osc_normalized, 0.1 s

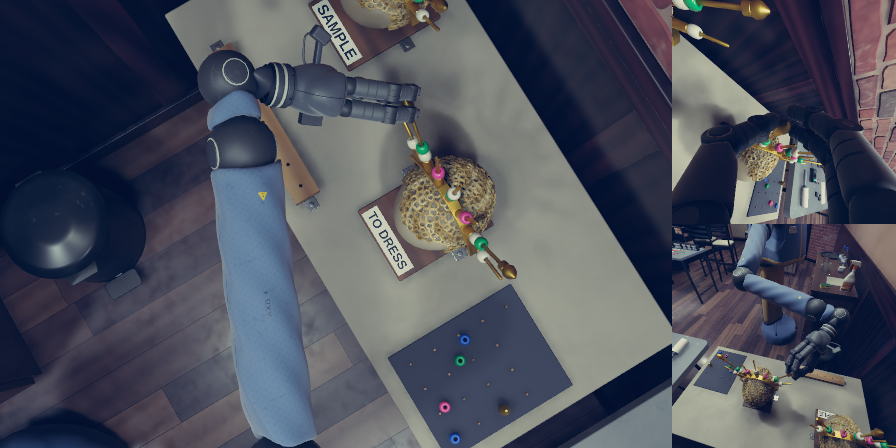R 866 -844 329, -1 -90 -44, -42 -39 82, 9, tips 0 -17 177, 15 12 176, -15 17 178. Base. Camera 574 -757 1520, 9 1 -100, -2 -100 -1

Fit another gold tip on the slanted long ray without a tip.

[0.000, -0.005, -0.008, 0.000, 0.000, 0.000, 1.00, 0.000, 0.000, 0.000, 0.000, 0.000, 0.000, 0.000, 0.000, 0.000, 0.000, 0.000, 0.000]
